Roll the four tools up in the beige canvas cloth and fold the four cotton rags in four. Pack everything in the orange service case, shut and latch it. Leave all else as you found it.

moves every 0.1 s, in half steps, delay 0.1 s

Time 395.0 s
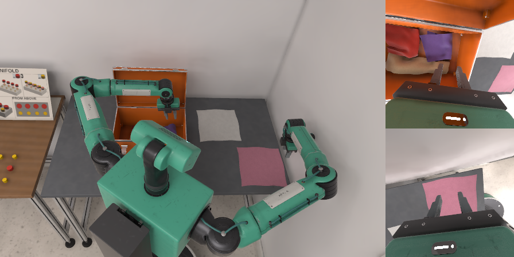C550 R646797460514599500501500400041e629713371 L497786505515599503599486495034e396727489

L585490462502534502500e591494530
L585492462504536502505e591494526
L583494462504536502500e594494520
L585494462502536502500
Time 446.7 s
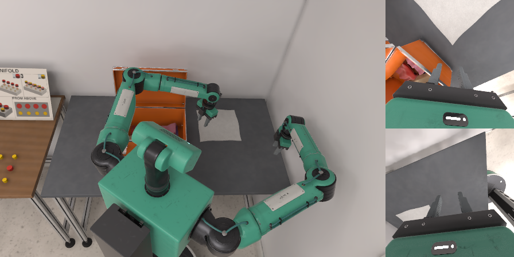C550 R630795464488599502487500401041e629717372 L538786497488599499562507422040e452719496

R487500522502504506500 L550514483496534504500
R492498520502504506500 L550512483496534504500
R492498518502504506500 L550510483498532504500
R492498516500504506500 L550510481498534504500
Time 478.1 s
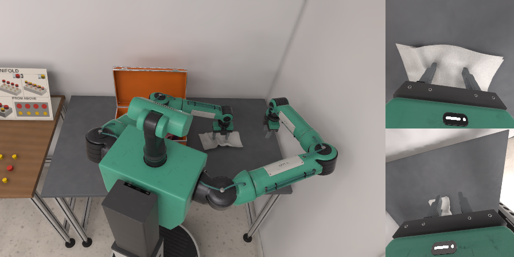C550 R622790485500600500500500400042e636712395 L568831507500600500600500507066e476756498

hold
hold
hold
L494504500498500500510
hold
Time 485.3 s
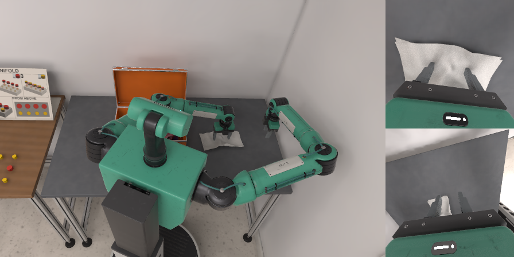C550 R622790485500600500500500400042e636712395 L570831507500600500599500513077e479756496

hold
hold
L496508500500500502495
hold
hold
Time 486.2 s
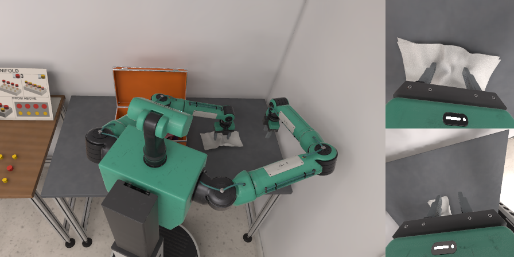C550 R622790485500600500500500400042e636713395 L570831507500600500599500513068e479756496

hold
L494508498500500502493
hold
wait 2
L494508500500500502493
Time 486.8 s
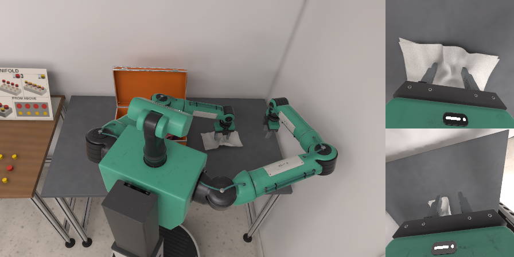C550 R622790485500600500500500400042e636713395 L570831507500600500599500513061e479756496

hold
hold
hold
L494508498498500502492
hold
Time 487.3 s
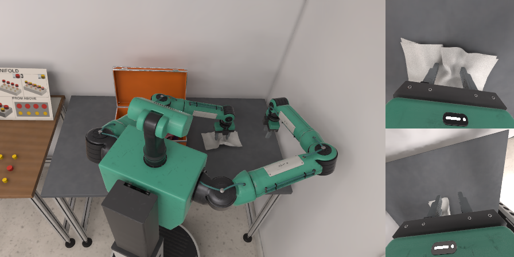C550 R622790485500600500500500400042e636713395 L570831507500600501599500513055e479756496

hold
hold
L494508498500500500492
hold
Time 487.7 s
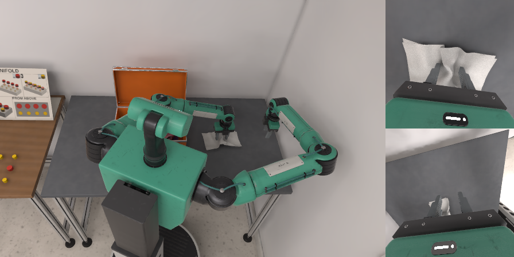C550 R622790485500600500500500400042e636713395 L570831507500600500599500513041e479756496

hold
hold
L496508500500500502493
hold
hold
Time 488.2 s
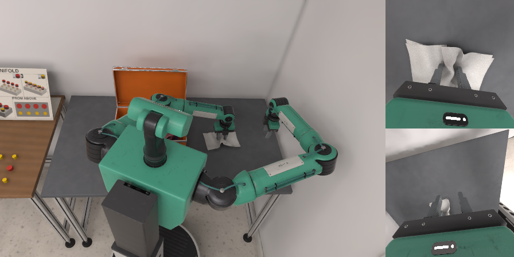C550 R622790485500600500500500400042e636713395 L570831507500600500599500513034e479756496

hold
L494508500498500500493
hold
hold
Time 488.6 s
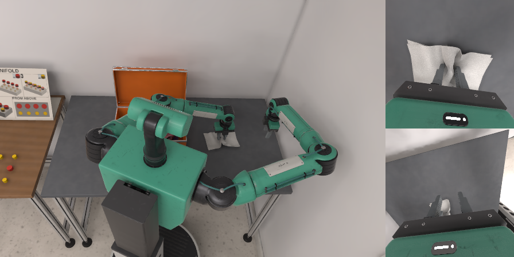C550 R622790485500600500500500400042e636713395 L570831507500600500599500513027e479756496

hold
L494508498500498502492
hold
hold
hold
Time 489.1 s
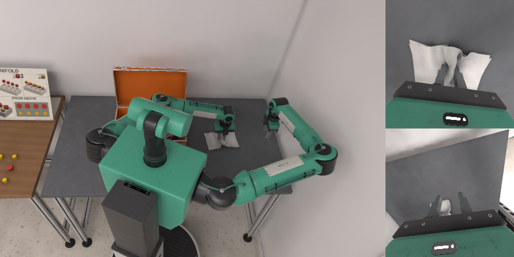C550 R622790485500600500500500400042e636713395 L570831507499600500599501514021e479756496

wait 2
L496508500500500500494
hold
L494508498500500502496
hold
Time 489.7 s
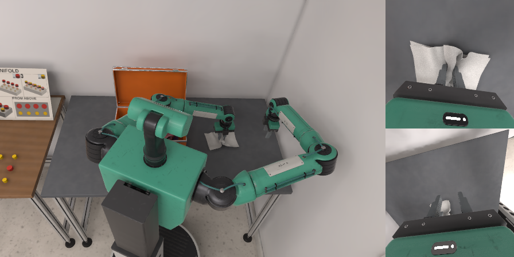C550 R622790485500600500500500400042e636713395 L570831507500600500599500514014e479756496

L494508500500500500495
hold
L494508498498500500496
hold
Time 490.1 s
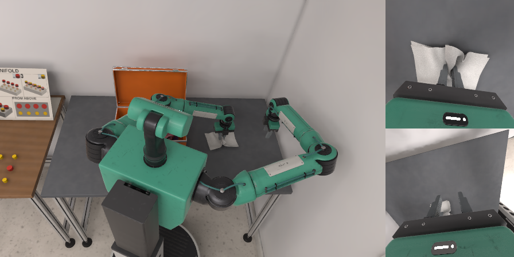C550 R622790485500600500500500400042e636713395 L570831507500600500599500514010e479756496

L494508500500500502500
hold
L494508498500500500497
L494508500500500500497
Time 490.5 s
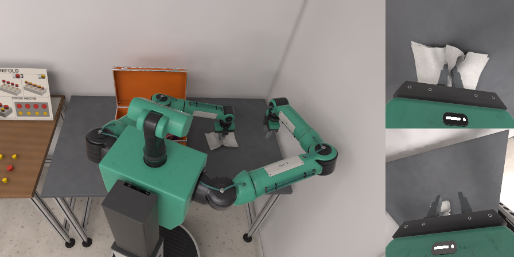C550 R622790485500600500500500400042e636713395 L570831507500600500599500513010e479756496

L494508500500500502497
hold
L494508500498500500497
hold
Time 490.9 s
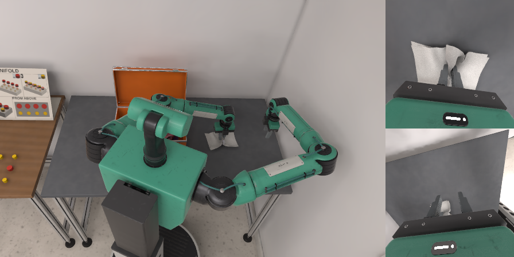C550 R622790485500600500500500400042e636713395 L570831507499600500599500513010e479756496

hold
L494508498500500502495
hold
hold
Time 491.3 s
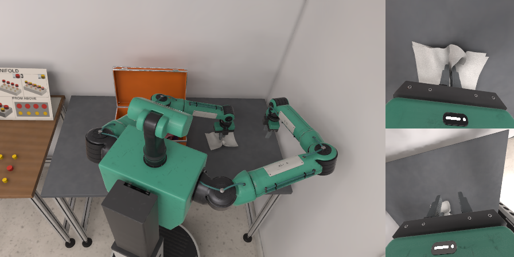C550 R622790485500600500500500400042e636713395 L570831507499600500599501513004e479756496

L496506500
L496504500
L496498498500500500506e504494498
L496492498
L496486500
L496482500
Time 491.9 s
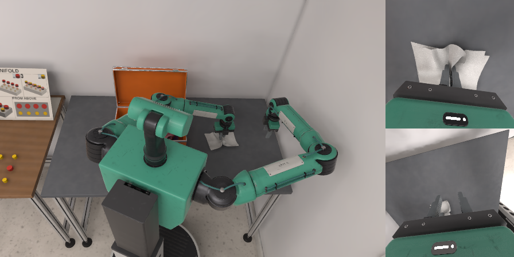C550 R622790485500600500500500400042e636712395 L570830507499600500599501513004e479755496

L496478498
L496478498
L498480500
L498480500
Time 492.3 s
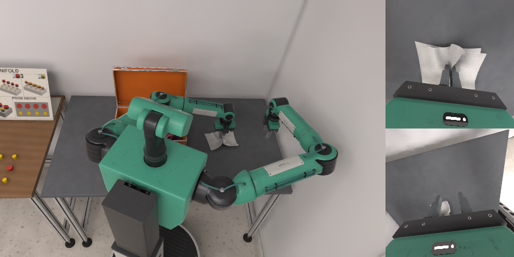C550 R622790485500600500500500400042e636712395 L569826507499600500599501513004e478753497

L498482498
L496486498
L496490498
L498492498
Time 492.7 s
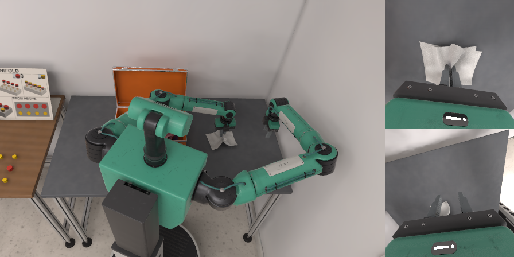C550 R622790485500600500500500400042e636712395 L570823507499600500599501513004e478751498

hold
hold
hold
L496496500
L496492500
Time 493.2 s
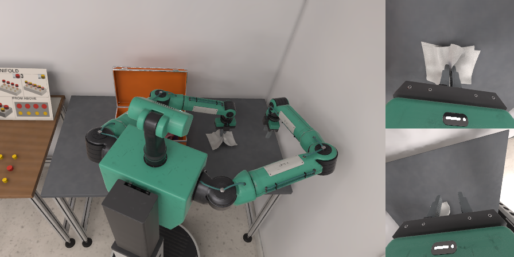C550 R622790485500600500500500400042e636712395 L570822507499600500599501513004e478751498

L496486498
L496480498
L498476498
L498474498
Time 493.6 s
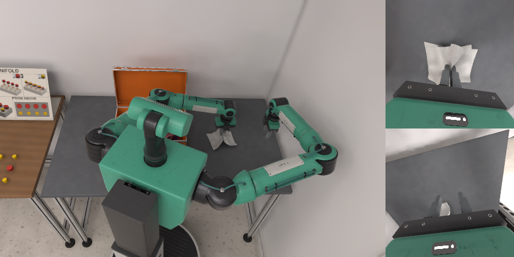C550 R622790485500600500500500400042e636712395 L569820507499600500599501513004e477750499

L496472498
L496470498
L496466498e504478502
L496462498
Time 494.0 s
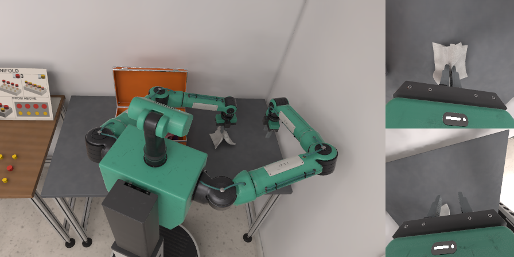C550 R622790485500600500500500400042e636712395 L569814507499600500599501513004e477747499

L496460496
L496460496
L494460496
L496462494
